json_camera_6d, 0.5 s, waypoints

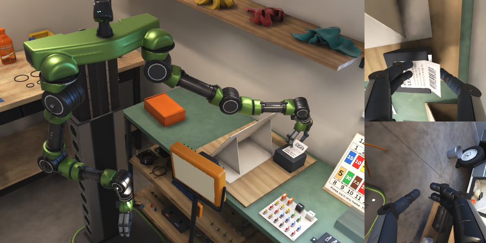R -239 474 1609, 0 100 -5, -16 -5 -99, 19, tips 0 -19 145, 12 18 147, -12 18 146. L 583 111 1937, -19 83 53, 88 -10 46, 48, tips 0 32 145, 12 -32 146, -12 -33 146. Base. Camera 1315, 5 -81 -59
{"right": {"position": [-0.239, 0.474, 1.609], "rotation": [0.987, -0.010, -0.160, -0.160, -0.054, -0.986], "gripper": 0.019, "thumb": [0.000, -0.019, 0.145], "index": [0.012, 0.018, 0.147], "middle": [-0.012, 0.018, 0.146]}, "left": {"position": [0.583, 0.111, 1.937], "rotation": [-0.433, -0.552, 0.712, 0.882, -0.095, 0.462], "gripper": 0.048, "thumb": [0.000, 0.032, 0.145], "index": [0.012, -0.032, 0.146], "middle": [-0.012, -0.033, 0.146]}, "base": [0.000, 0.000, 0.000]}

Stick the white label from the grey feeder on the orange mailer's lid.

{"right": {"position": [-0.239, 0.474, 1.609], "rotation": [0.987, -0.010, -0.160, -0.160, -0.053, -0.986], "gripper": 0.020, "thumb": [0.000, -0.019, 0.145], "index": [0.012, 0.018, 0.147], "middle": [-0.012, 0.018, 0.146]}, "left": {"position": [0.585, 0.110, 1.932], "rotation": [-0.516, -0.526, 0.676, 0.841, -0.159, 0.518], "gripper": 0.032, "thumb": [0.000, 0.024, 0.145], "index": [0.012, -0.025, 0.146], "middle": [-0.012, -0.024, 0.147]}, "base": [0.000, 0.000, 0.000]}
